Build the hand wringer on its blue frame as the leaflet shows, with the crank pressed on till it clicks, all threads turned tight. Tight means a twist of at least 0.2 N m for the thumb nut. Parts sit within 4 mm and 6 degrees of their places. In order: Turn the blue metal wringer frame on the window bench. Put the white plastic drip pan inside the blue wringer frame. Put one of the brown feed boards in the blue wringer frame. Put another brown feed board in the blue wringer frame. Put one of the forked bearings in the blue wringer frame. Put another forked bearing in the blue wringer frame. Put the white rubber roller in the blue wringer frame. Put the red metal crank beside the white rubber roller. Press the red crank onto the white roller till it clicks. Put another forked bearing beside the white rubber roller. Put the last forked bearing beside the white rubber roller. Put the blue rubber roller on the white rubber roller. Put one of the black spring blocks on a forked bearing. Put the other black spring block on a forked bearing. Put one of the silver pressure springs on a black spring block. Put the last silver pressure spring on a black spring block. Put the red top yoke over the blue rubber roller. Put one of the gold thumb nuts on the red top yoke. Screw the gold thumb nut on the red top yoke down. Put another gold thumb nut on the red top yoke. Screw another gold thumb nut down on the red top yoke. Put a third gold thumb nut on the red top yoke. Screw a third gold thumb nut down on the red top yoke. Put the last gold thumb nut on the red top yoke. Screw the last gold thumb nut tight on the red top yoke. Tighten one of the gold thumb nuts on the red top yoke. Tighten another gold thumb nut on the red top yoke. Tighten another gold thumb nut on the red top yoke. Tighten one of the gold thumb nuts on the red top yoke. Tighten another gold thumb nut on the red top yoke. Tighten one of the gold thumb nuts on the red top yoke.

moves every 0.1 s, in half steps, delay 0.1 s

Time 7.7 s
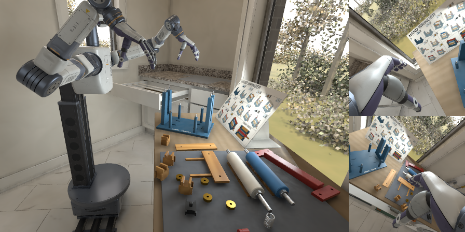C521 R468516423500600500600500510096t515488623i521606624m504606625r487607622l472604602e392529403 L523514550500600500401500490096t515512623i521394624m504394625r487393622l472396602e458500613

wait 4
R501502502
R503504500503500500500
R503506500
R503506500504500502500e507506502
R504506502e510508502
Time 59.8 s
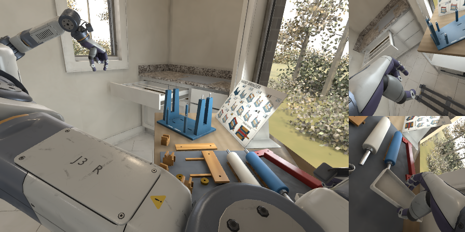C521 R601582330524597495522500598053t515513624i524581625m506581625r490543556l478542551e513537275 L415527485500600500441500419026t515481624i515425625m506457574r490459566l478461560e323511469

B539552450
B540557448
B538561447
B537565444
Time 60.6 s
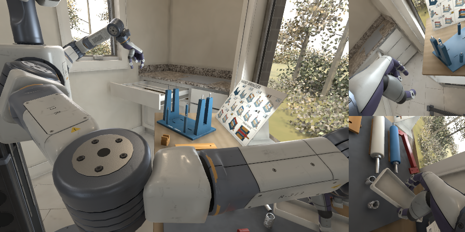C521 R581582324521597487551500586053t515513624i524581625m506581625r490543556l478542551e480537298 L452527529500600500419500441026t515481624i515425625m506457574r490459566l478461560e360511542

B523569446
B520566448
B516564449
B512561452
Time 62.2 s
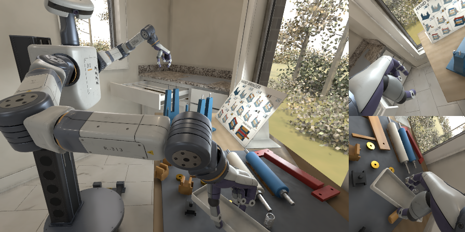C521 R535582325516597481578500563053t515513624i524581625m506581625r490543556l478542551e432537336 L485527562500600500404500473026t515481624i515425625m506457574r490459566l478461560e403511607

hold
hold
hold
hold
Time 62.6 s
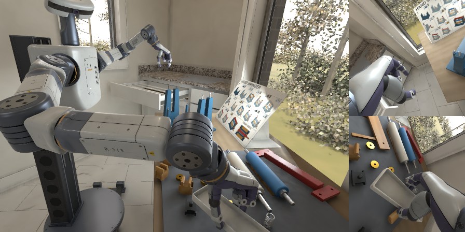C521 R535582325515597481578500563053t515513624i524581625m506581625r490543556l478542551e432537336 L485527562500600500404500473026t515481624i515425625m506457574r490459566l478461560e403511606

hold
hold
R499492524
R495482551
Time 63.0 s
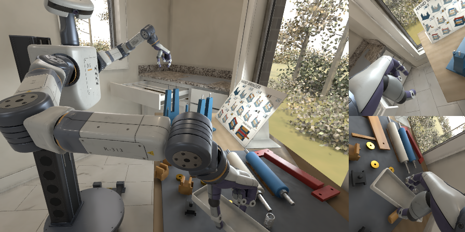C521 R535582326515597481578500563053t515513624i524581625m506581625r490543556l478542551e432537336 L485527562500600500404500473026t515481624i515425625m506457574r490459566l478461560e403511607

R493472583
R491466603500498500500
R491462616
R491460619
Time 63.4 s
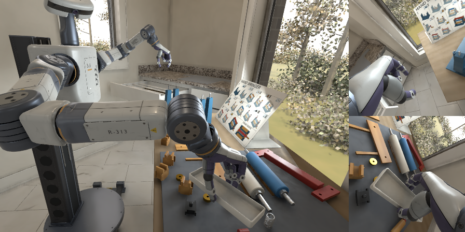C521 R534576344516597481577500564053t515513624i524581625m506581625r490543556l478542551e428536334 L485527562500600500404500473026t515481624i515425625m506457574r490459566l478461560e403511607

R491460619
R490460620500498500500
R490460620e523494509
R490460620e529496513
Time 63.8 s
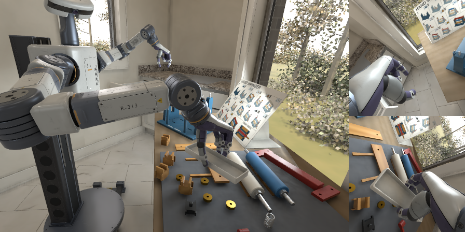C521 R532569366516597480577500564053t515513624i524581625m506581625r490543556l478542551e431535335 L485527562500600500404500473026t515481624i515425625m506457574r490459566l478461560e403511607

R491462619501498502500e538496518
R491462619
R493462617
R492460620502498499500
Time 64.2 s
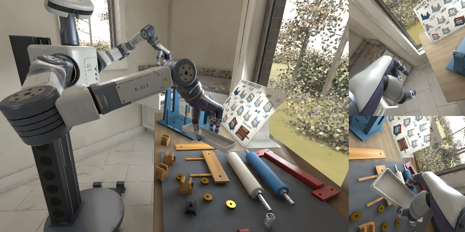C521 R530562389516597481576501565053t515513624i524581625m506581625r490543556l478542551e439535339 L485527562500600500404500473026t515481624i515425625m506457574r490459566l478461560e403511607

R491460619i498492499m501492498
R490460620500498500500
R491462619500498500500
R491462619e568484558
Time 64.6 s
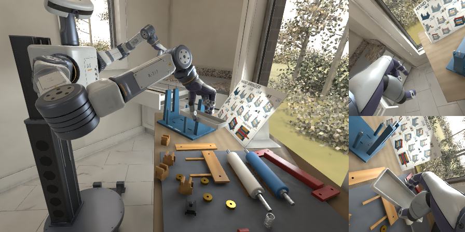C521 R529554411516597481576500566053t515513624i523581625m507581625r490543556l478542551e451534347 L485527562500600500404500473026t515481624i515425625m506457574r490459566l478461560e403511607

R491462619500498500500
R491460619
R491460619500498500500
R491462619500498500500
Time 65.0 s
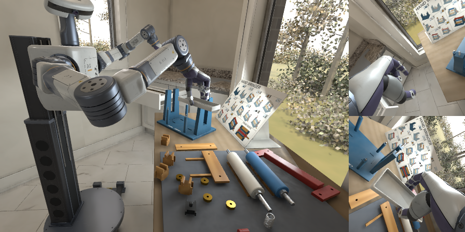C521 R527547433517597481575500566053t515513624i523581625m507581625r490543556l478542551e463531360 L485527562500600500404500473026t515481624i515425625m506457574r490459566l478461560e403511606

R491462621
R490460620500498500500
R491460619
R490462617e539460595
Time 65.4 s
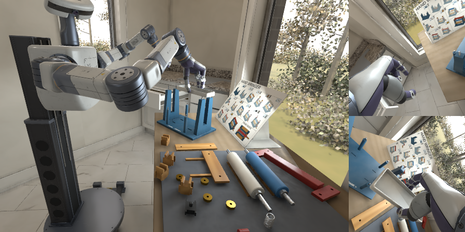C521 R525539456517597481574500567053t515513624i523581625m507581625r490543556l478542551e474526378 L485527562500600500404500473026t515481624i515425625m506457574r490459566l478461560e403511606

R491462619500498500500
R491466619
R491480621
R490502617502498499500
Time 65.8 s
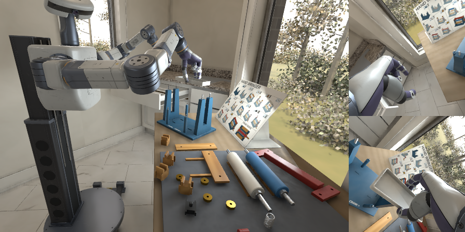C521 R524533479517597481574501568053t515513624i523581625m507581625r490543556l478542551e479519398 L485527562500600500404500473026t515481624i515425625m506457574r490459566l478461560e403511607

R492540600
R494578575
R499608542
R500620518e500562500
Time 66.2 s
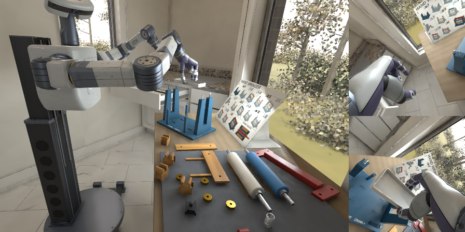C521 R523545494517597481573500568053t515513624i523581625m507581625r490543556l478542551e481524409 L485527563500600500404500473026t515481624i515425625m506457574r490459566l478461560e403511607

R499624506e497564487
R497624500e494564484
R499624498i500493500m499493499e493566488
R500624500e491564492
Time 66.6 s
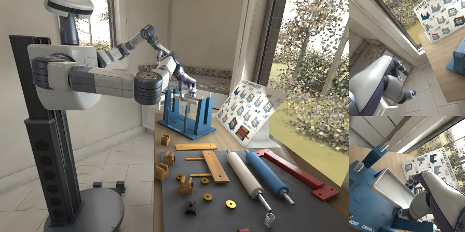C521 R522569495517597481573500568053t515513624i523581625m507581625r490543556l478542551e480536407 L485527562500600500404500473026t515481624i515425625m506457574r490459566l478461560e403511607

R500620500
R500612500
R500588500
R500564500
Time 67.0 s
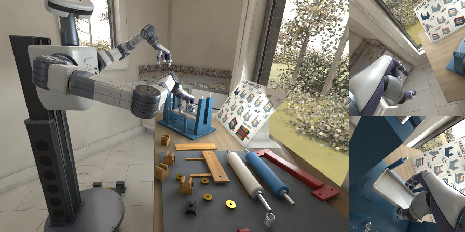C521 R523590495517597481573500568053t515513624i524581625m506581625r490543556l478542551e478548406 L485527562500600500404500473026t515481624i515425625m506457574r490459566l478461560e403511607

R500534500
hold
hold
hold
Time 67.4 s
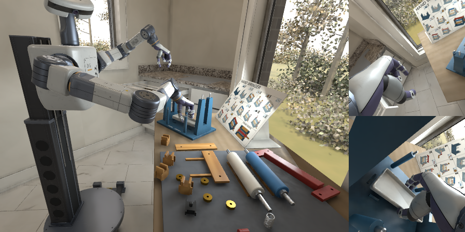C521 R523594495518597482573500568053t515513624i524581625m506581625r490543556l478542551e477550406 L485527562500600500404500473026t515481624i515425625m506457574r490459566l478461560e403511607

R499508498501500502500
R496516498
R497520497
R499514498501500502500
R500512500
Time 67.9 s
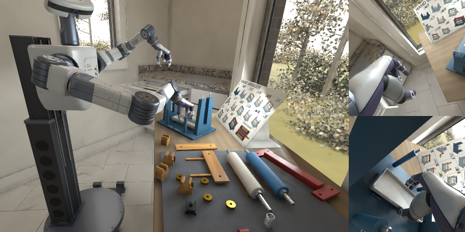C521 R522597495517597482573500568053t515513624i524581625m506581625r490543556l478542551e476552406 L485527562500600500404500473026t515481624i515425625m506457574r490459566l478461560e403511607

R500510500
R500508500
hold
hold
